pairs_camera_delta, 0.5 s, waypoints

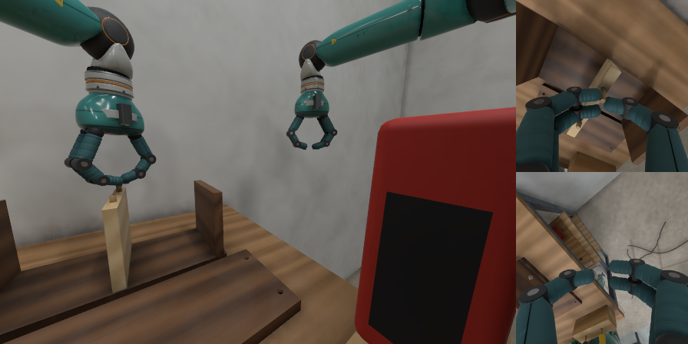R 144 -62 475, 1 99 14, 100 -2 5, 17, tips 0 -18 130, 12 17 130, -12 17 130. L -243 22 304, -2 99 15, 46 -12 88, 2, tips 0 11 129, 12 -9 131, -12 -8 131. Base. Camera 214, 0 -99 -14

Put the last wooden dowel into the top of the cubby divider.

R: position x=+0 y=+0 z=+0 grip=-1 thumb thumb_x=+0 thumb_y=+0 thumb_z=+0 index index_x=+0 index_y=+0 index_z=+0 middle middle_x=+0 middle_y=+0 middle_z=+0 | L: position x=-1 y=+7 z=+1 grip=-1 thumb thumb_x=+0 thumb_y=+0 thumb_z=+0 index index_x=+0 index_y=+1 index_z=+0 middle middle_x=+0 middle_y=+0 middle_z=+0 | base forward=+0 left=+0 turn_left=+0.0
